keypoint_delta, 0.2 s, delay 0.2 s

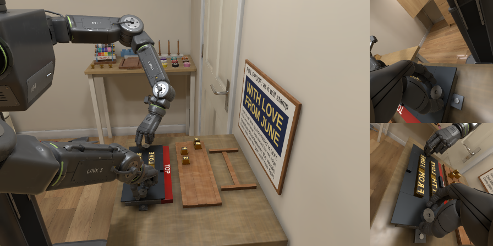R -122 518 565, 0 100 2, 33 -2 94, 31, tips 13 17 104, 20 61 106, 6 61 105, -8 34 54, -18 33 49. L -142 516 804, -2 100 -2, 55 3 84, 30, tips 13 -18 104, 20 -60 105, 6 -60 105, -9 -34 51, -18 -33 46. Base. Camera 555, 0 47 88, 100 0 0

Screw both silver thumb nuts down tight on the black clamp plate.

R505498499528500507463499498t499500501i500500500m500500500r500500501l501500500 L498500502473500508535499483t500501500i500500500m500499500r500501505l500500502
